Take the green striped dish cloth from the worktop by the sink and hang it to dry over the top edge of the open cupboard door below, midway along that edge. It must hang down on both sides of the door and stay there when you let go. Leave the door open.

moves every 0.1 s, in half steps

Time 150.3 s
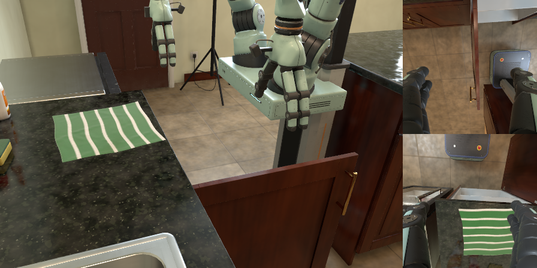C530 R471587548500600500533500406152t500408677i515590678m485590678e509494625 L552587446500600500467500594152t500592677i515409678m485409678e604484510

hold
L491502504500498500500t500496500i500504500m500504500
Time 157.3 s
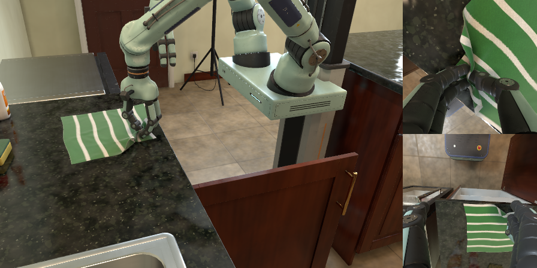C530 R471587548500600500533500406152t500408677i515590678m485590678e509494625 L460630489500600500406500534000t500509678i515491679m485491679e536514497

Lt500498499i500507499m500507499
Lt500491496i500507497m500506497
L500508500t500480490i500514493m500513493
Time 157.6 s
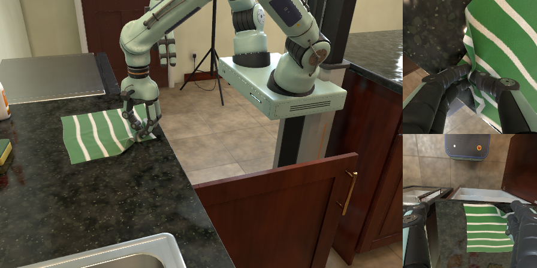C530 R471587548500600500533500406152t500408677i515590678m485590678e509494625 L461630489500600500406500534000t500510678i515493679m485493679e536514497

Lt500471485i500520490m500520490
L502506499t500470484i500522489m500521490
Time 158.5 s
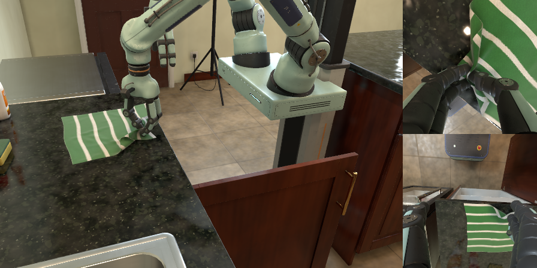C530 R471587548500600500533500406152t500408677i515590678m485590678e509494625 L462627489499600500407500537000t500508677i515493679m485493678e538512497

L525420502501520497500
L531406502501522497500
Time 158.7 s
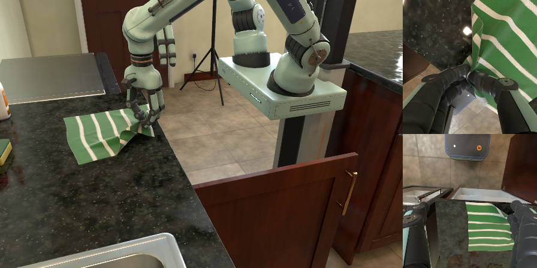C530 R471587548500600500533500406152t500408677i515590678m485590678e509494625 L463621489500600500409500542000t500508677i515493679m485493678e542508498

L538404501500522500500
L538410503500526500500
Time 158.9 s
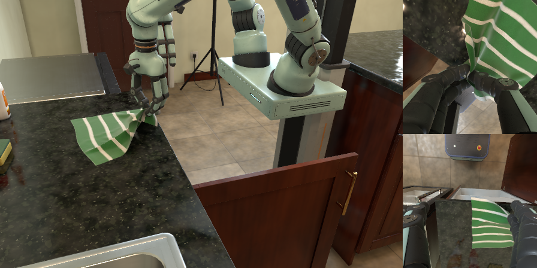C530 R471587548500600500533500406152t500408677i515590678m485590678e509494625 L468609489499600500414500551000t500508677i515493679m485493678e549503499

L537420504501532497500
L538422503501534497500
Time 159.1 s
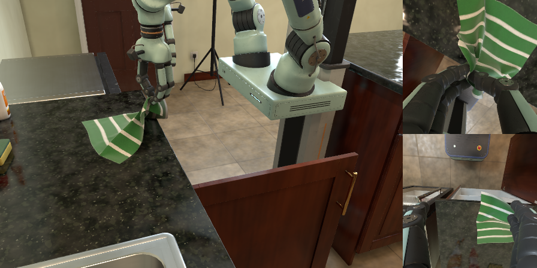C530 R471587548500600500533500406152t500408677i515590678m485590678e509494625 L472600489500600500420500560000t500508677i515493679m485493678e555499500

L544418501501536497500
L551412502500536500500
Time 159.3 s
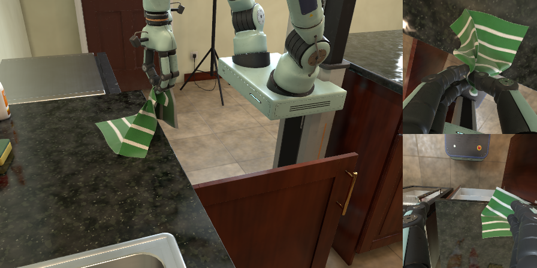C530 R471587548500600500533500406152t500408677i515590678m485590678e509494625 L476591490500600500429500570000t500508677i515493679m485493678e561495501

L554408503500536500500
L555406502501536497500
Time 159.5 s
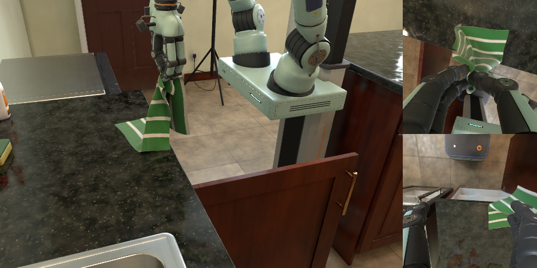C530 R471587548500600500533500406152t500408677i515590678m485590678e509494625 L481584490499600500436499577000t500508677i515493679m485493678e568491503

L554406503501534497500
L551414502501532497500
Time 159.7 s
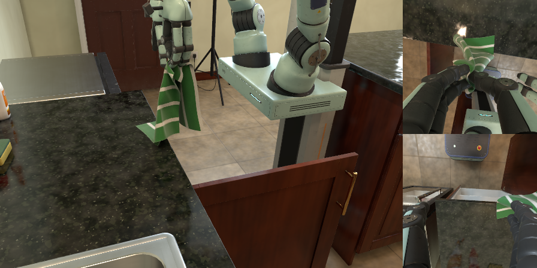C530 R471587548500600500533500406152t500408677i515590678m485590678e509494625 L488571490499600500449499586000t500508677i515493679m485493678e575488505

L546422502499530498500
L533442501499522498500
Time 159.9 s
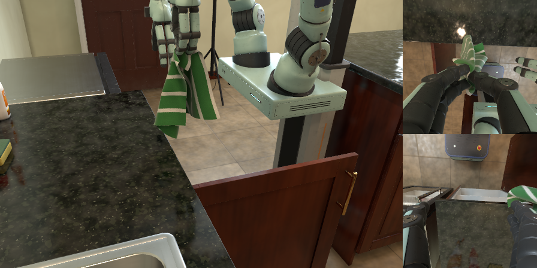C530 R471587548500600500533500406152t500408677i515590678m485590678e509494625 L492565490499600500457500590000t500507677i515493679m485493678e581487506

L522460501501516497500
L511480500
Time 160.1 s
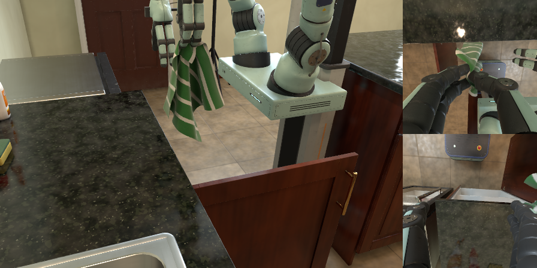C530 R471587548500600500533500406152t500408677i515590678m485590678e509494625 L496558490500600500465500594000t500507677i515493679m485493678e583486507

hold
hold
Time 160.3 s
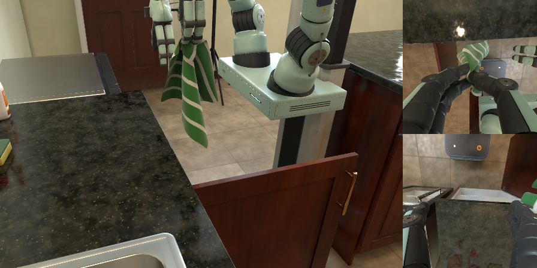C530 R471587548500600500533500406152t500408677i515590678m485590678e509494625 L496557490500600500466500594000t500507677i515493679m485493678e583486507

hold
hold
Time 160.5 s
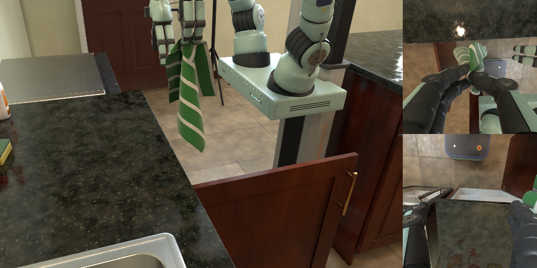C530 R471587548500600500533500406152t500408677i515590678m485590678e509494625 L496558490501600501466500594000t500507677i515493679m485493678e583486507

hold
L513512499
